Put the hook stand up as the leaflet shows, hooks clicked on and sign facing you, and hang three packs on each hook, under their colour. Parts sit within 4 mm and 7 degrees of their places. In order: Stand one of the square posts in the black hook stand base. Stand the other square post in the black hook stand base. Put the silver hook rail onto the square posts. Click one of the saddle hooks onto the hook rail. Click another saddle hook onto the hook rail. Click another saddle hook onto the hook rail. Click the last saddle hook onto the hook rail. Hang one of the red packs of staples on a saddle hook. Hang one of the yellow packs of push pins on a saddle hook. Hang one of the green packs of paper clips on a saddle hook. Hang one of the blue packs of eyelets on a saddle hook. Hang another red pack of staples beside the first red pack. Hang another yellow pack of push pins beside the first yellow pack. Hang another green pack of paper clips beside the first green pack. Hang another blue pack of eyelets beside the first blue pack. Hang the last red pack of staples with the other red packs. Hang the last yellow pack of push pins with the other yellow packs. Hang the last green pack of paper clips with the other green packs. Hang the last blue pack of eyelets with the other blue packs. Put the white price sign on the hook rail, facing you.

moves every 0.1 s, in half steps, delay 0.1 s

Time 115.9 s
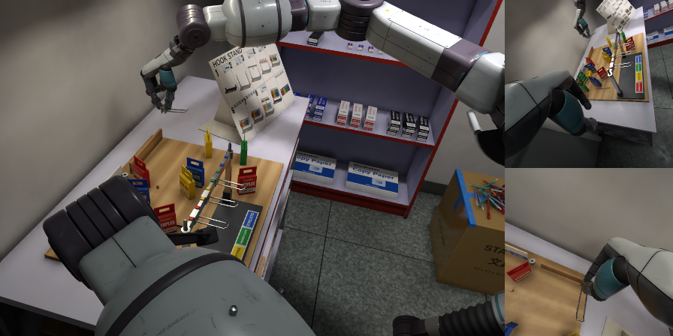C536 R448636508511599492408513536000t521544653i524571655m509556579e578570525 L466624345500600500535500406011t521464653i523419655m509446593e552575240

R552436415489496482500e508462497
R555452409489496482500e508466497
R563482401489496482500
R565486397489496482500
R570498392489498482500
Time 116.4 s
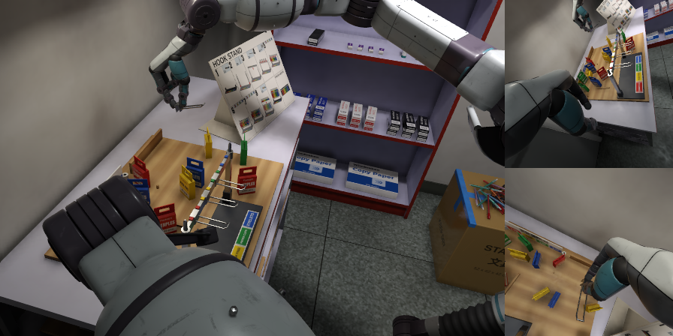C536 R463623485525596484409528531000t521544653i524571655m509556578e581560525 L466624345500600500535500406011t521464653i523419655m509446593e552575240

R570500392489498482500e497488494
R570502390489496482500e497486492
R570502390489496482500e492492491
R568504392489496482500e490494490
R565504397489496484500
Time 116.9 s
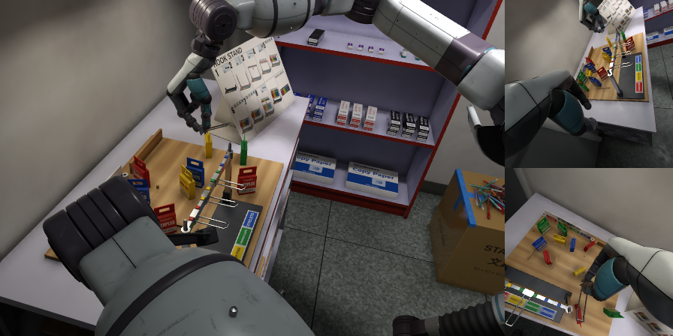C536 R479623461537590478413542527000t521544653i524571655m509556578e582557525 L466624345500600500535500406011t521464653i523419655m509446593e552575240

R552518417491498485500
R533532445
R516532475495500495500
R504518491
R500504500498500498500
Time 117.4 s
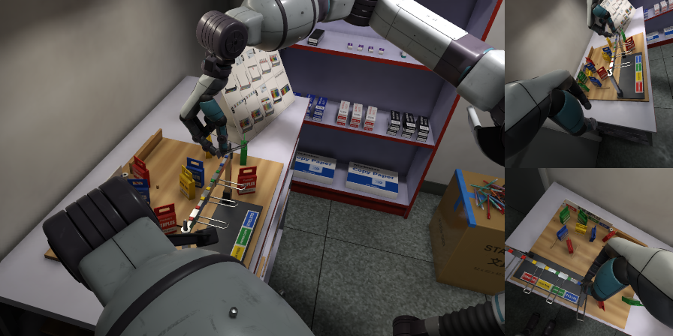C536 R491628443545585474417551522000t521544653i524571655m509556578e579559523 L466624345500600500535500406011t521464653i523419655m509446593e552575240

R500500500
hold
R500502498502500498500
R500506500505500495500
R500510500511500492500
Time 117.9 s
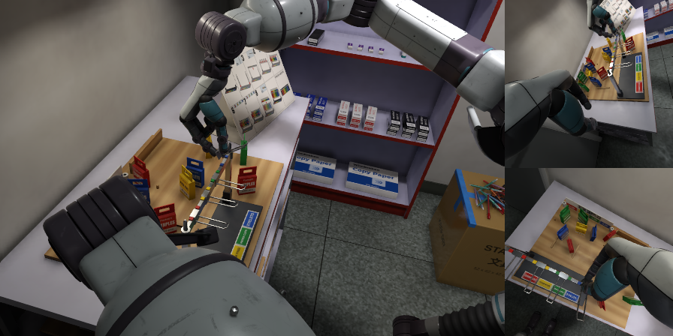C536 R491628443546585473418552522000t521544653i524571655m509556578e578559523 L466624345500600500535500406011t521464653i523419655m509446593e552575240

R500512500511500494500
R500512498
R500510500t504520493
R502512500
R502510500e500500500
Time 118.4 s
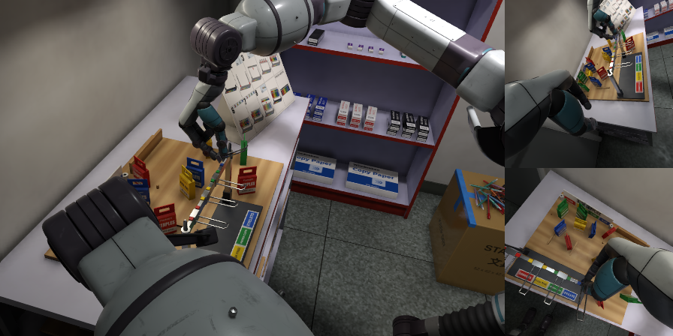C536 R491631443549584478419554526000t521544653i524571655m509556578e576559520 L466624345500600500535500406011t521464653i523419655m509446593e552575240

R506508499e502498502
R508502497t503517494i503482493e504492501
R511502496e502498502
R512500498501500504500i504481493e507500507
R514500498502502514500t504519494i504478492e521492516
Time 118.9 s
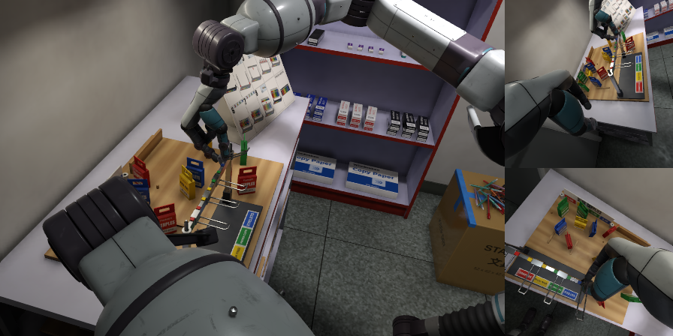C536 R492632443549585478419553526000t521545653i524571655m509556578e576558520 L466624345500600500535500406011t521464653i523419655m509446593e552575240

R516498497506504523500
R519498494507506529500t503519493
R519500494508506531500
R518502497508506533500
R518504497508506533500
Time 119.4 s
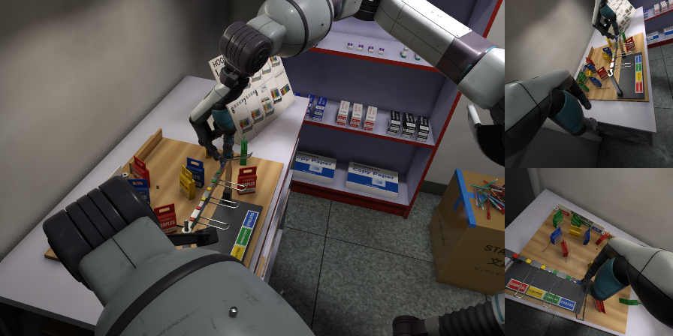C536 R493631443531593481412535531000t522545652i525572656m509556578e583555525 L466624345500600500535500406011t521464653i523419655m509446593e552575240

R519508494509506539500
R519512494509506539500e526498518
R511514494507506525500
R501514496
R495514497500504500500
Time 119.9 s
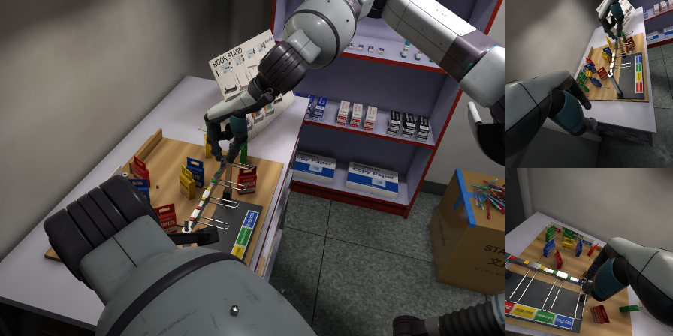C536 R496633442501599487408506538000t522545652i525571656m509556578e589554530 L466624345500600500535500406011t521464653i523419655m509446593e552575240

R496514499500504498500
R499508504500504500500
R501504508
R501504504515500495500
R499506496533500490500
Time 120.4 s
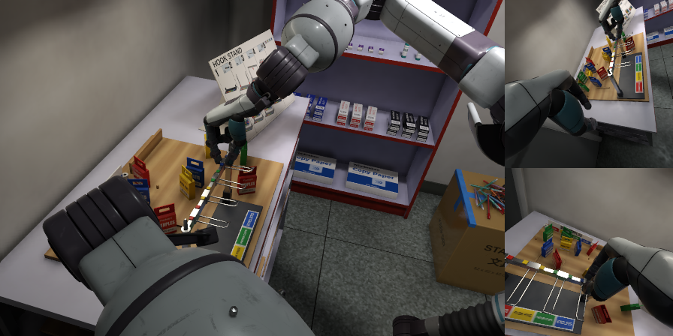C536 R495635443500599487409505540000t522544653i525571656m509556578e588556529 L466624345500600500535500406011t521464653i523419655m509446593e552575240

R496506491531500492500
R497506492
hold
hold
R500506502500500498500
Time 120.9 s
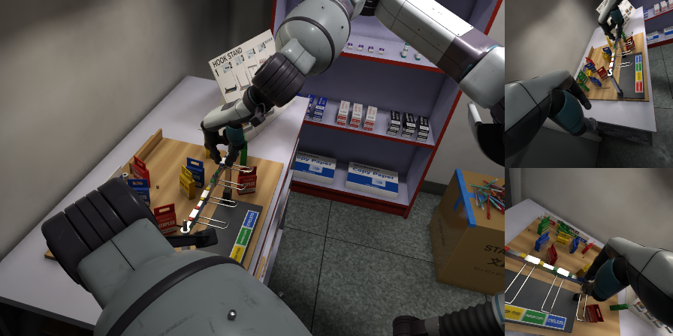C536 R495635442504600503409502541000t522544653i525570656m509556578e581551522 L466624345500600500535500406011t521464653i523419655m509446593e552575240

hold
hold
R500508500
R502510502t505520493e497496494
R502516502
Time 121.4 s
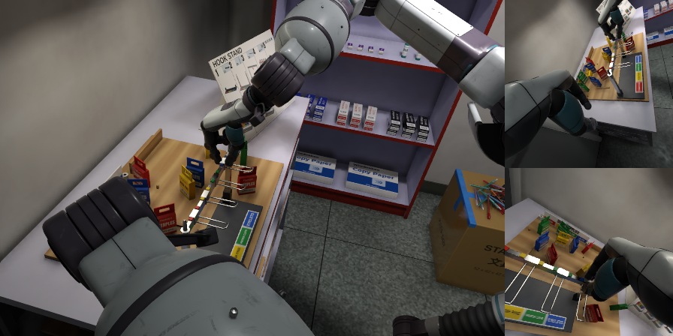C536 R495635442504600504409503541000t522544653i525570655m509556578e581551522 L466624345500600500535500406011t521464653i523419655m509446593e552575240

R500520500
R500522500
R500522500
hold
Rt502520493i503478491
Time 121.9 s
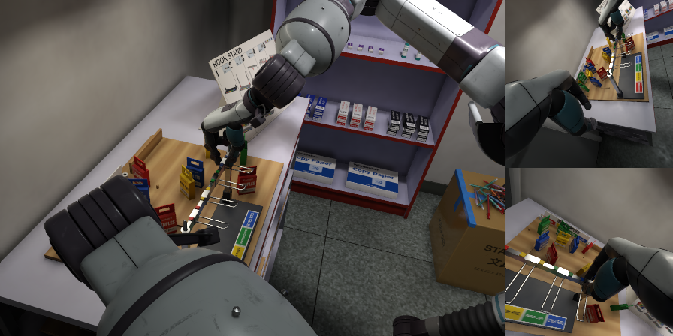C536 R495636442504600503409502541000t522544653i525570655m509556578e581551522 L466624345500600500535500406011t521464653i523419655m509446593e552575240

R500508502
R500498500
R500496500
R500498500
hold
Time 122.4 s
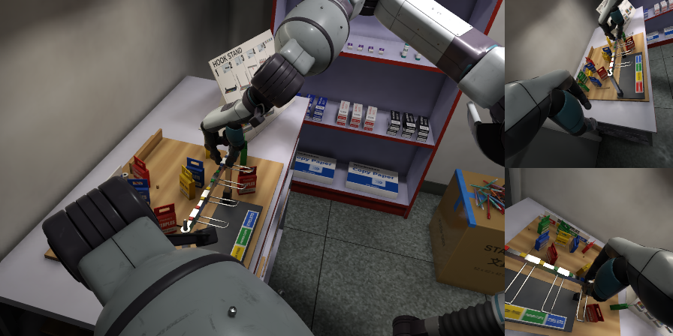C536 R495636443505600503409503541000t521543653i524570655m509556578e581551522 L466624345500600500535500406011t521464653i523419655m509446593e552575240

hold
hold
R500498500t501510497i502489496
Rt499500500i500499500
R500496500t500499500i500501500
hold
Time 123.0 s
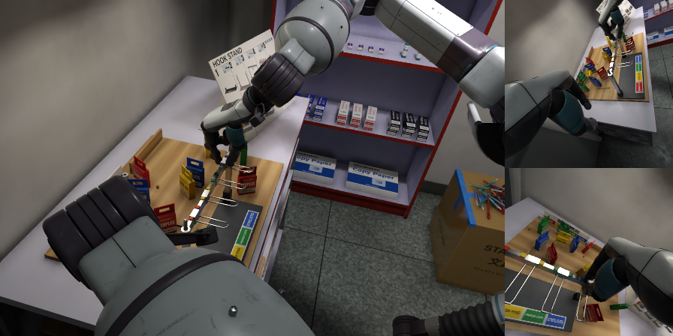C536 R495636443505600503409503541000t520542653i524571655m509556578e581551522 L466624345500600500535500406011t521464653i523419655m509446593e552575240

Rt501500500
R500496500t501499500i500501500
R498480498500502500500t500495499i499505499m500500501
R491462494500506500500t501493500i499509499m500500502e495476485
R466464480500522502500t500495500i499507499m500499509e466472455
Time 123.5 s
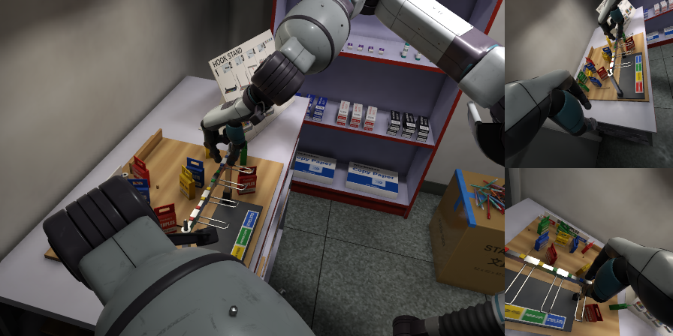C536 R495634443505600503409503541004t521540653i524573655m509556579e581550522 L466624345500600500535500406011t521464653i523419655m509446593e552575240

R441480464503540506500t501499500m500499506
R422502453503554506500t500502500m500499509
R416518452503560508500i500499500m500500507e405508391
R423536457503562508500e409520388
R434550461503562508500e415532389
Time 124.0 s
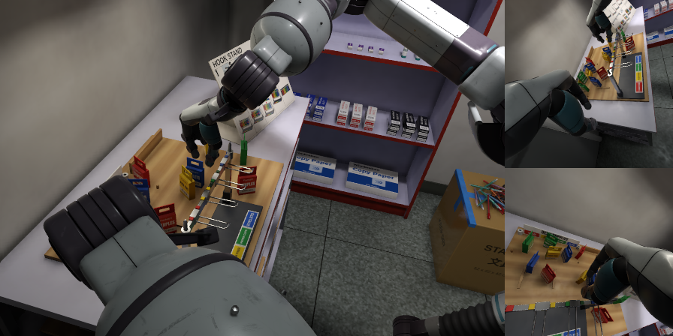C536 R480630434502600502428500570010t521537653i523580654m509554590e566547504 L466624345500600500535500406011t521464653i523419655m509446593e552575240

R445570467503562508500
R456584471506558509500m499500501
R470588481505542507500
R481574487503526506500m500500501e470548457
R491546497
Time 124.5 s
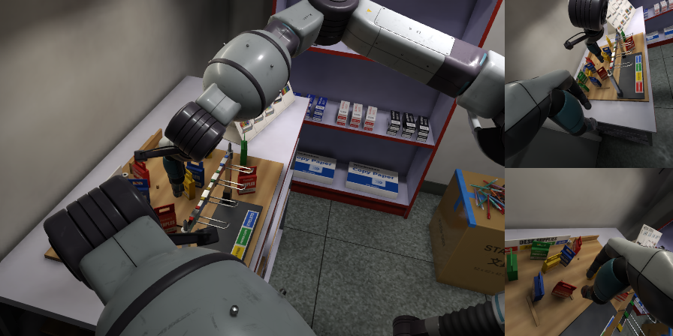C536 R467647427498600505470495595009t521537653i523579654m508554593e548560481 L466624345500600500535500406011t521464653i523419655m509446593e552575240

R500516500500504502500
hold
R502500500
hold
hold
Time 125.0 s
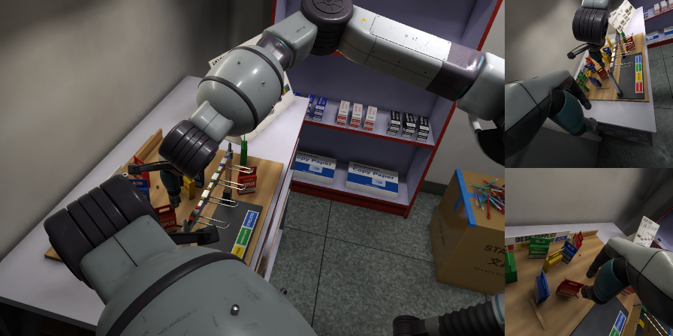C536 R466652426497600505475494597009t521537653i523579654m509554593e546563478 L466624345500600500535500406011t521464653i523419655m509446593e552575240

hold
R498500500
hold
R500502500
hold
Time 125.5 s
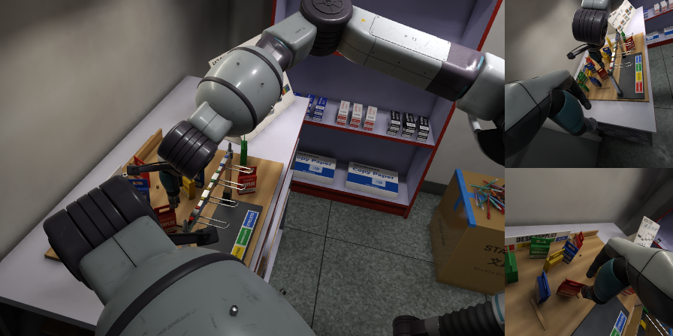C536 R466653426497600505475494597009t521537653i523579654m509554593e546564478 L466624345500600500535500406011t521464653i523419655m509446593e552575240

hold
hold
R500510500t500502500i500499500
R500522500500498500500t500504500i500497500
R500530500
R498526500t500503500i500497500
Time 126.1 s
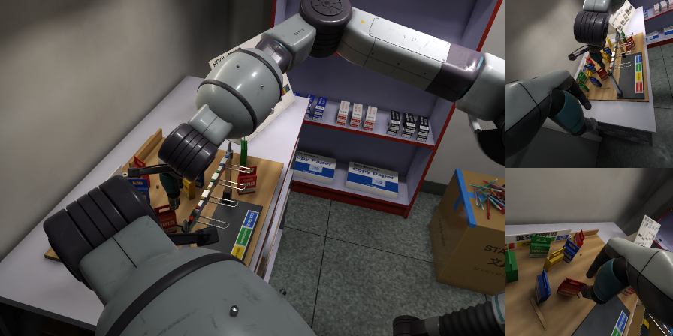C536 R466655426497600505475494597007t521539653i523578654m509554593e545565478 L466624345500600500535500406011t521464653i523419655m509446593e552575240

R498518498t500503500i500497500
Rt500503500i500497500
Rt500503500i500497500
Rt500503500i500497500
Rt500503500i501497500
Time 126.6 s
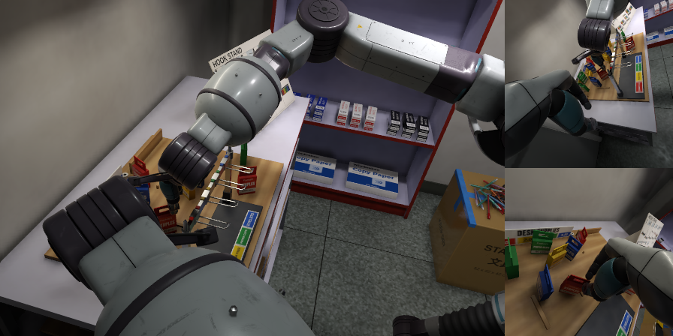C536 R466659426497600505474494596000t522543653i524574655m509554593e545567478 L466624345500600500535500406011t521464653i523419655m509446593e552575240

Rt500503500i501496500
Rt500503500
Rt500503500i500497500
Rt500503500i500496500
Rt500503500
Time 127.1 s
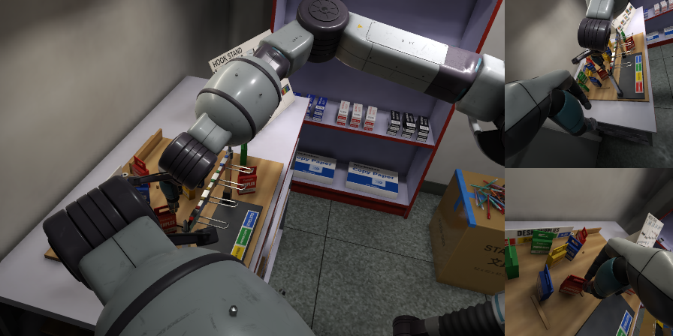C536 R466659426497600505474494596000t522548653i525569655m509554593e545567478 L466624345500600500535500406011t521464653i523419655m509446593e552575240

Rt500501500i500499500
Rt500504498i501497498m500500498
Rt500507497i501493497m500499496
R502486500500498500500t500508497i501492497
R502460500t501507498m500500496e507470507
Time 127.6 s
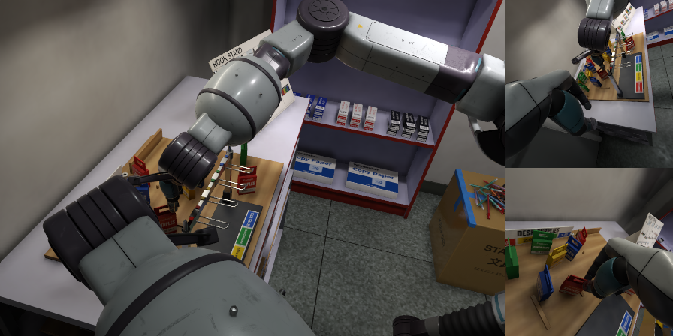C536 R466659426497600505474494596000t522549653i525567654m509554591e545567478 L466624345500600500535500406011t521464653i523419655m509446593e552575240

R509428494500492502500m500500496e514450510
R520404486500482502500m500500496e524434520
R529388479500474502500m500500496e531426527
R530378476500472502500e536424528
R532376476498470502500t501507498m500500496e540424529
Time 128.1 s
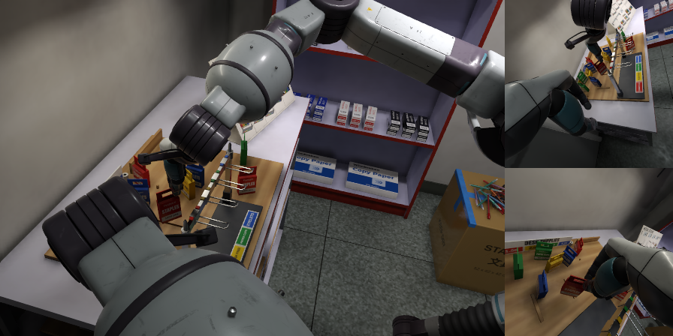C536 R468644424495600505466494594000t522550653i525567654m509554586e549555481 L466624345500600500535500406011t521464653i523419655m509446593e552575240

R534380476498470500500e542430529
R540388473500470500500m500500497e544434529
R545398466500468500500m500501498e541440523
R559422457500468502500e536450518
R574446446500470502500m500502498e529462515
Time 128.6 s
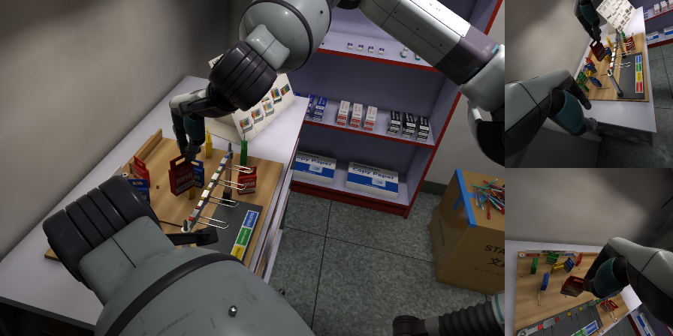C536 R479612417492600504440492580000t522550653i525567654m509554580e560537488 L466624345500600500535500406011t521464653i523419655m509446593e552575240

R588470437500470500500e522472510
R595488428498470500500e515480503
R591508431498470500500e508486499
R584528438498472500500
R565550454500474500500
